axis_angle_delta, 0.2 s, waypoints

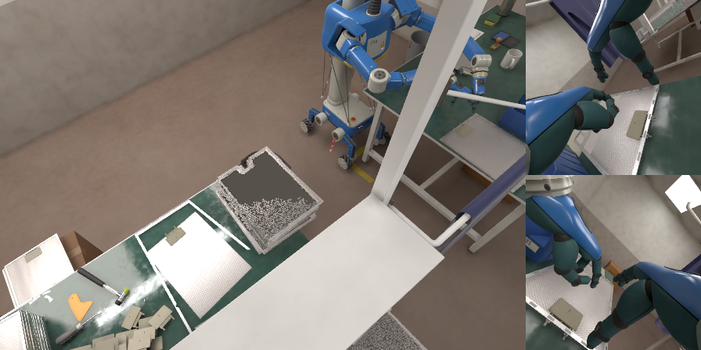R 739 9 161, 42 0 -91, 91 1 42, 96, tips 15 -12 123, 21 106 124, 4 106 125. L 746 96 122, 19 -17 -97, -74 62 -26, 0, tips 33 -78 95, 29 -110 122, 5 -40 63. Base. Camera 1237 -1470 1470, -49 26 -83, 56 82 -8

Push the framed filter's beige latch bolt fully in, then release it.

right position: 2.6 0.2 -4.2; rotation: 0.70 -0.66 0.28 0.3; thumb: 0.0 0.0 0.0; index: 0.0 0.0 0.0
left position: 3.2 0.2 -4.1; rotation: -0.06 -0.93 0.36 0.3; thumb: 0.0 0.0 0.0; index: 0.0 0.0 0.0; middle: 0.0 0.0 0.0
base: 0.0 0.0 0.0
